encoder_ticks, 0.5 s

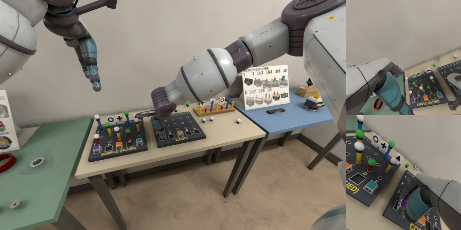R joints -26 136 38 116 64 -57 91, 716 -262 879, -13 -7 -99, 96 -26 -11, 22, tips 21 36 153, 34 78 155, 9 80 154. L joints 118 19 -54 105 55 -115 65, 717 -41 1208, 0 0 -100, -100 0 0, 119, tips 22 14 152, 30 -130 154, 6 -130 154. Torso joints 383. Base. Camera 229 -44 1352, 71 -42 -56, -50 -86 0
1749,3591,2479,3364,2771,1398,3086,22,21,36,153,34,78,155,9,80,154,3387,2263,1431,3238,2673,739,2791,119,22,14,152,30,-130,154,6,-130,154,383,0,0,2048

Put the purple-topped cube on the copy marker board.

1739,3592,2484,3371,2744,1378,3157,8,22,48,151,33,71,153,8,76,152,3388,2263,1431,3238,2673,739,2791,119,22,14,152,30,-130,154,6,-130,154,383,0,0,2048
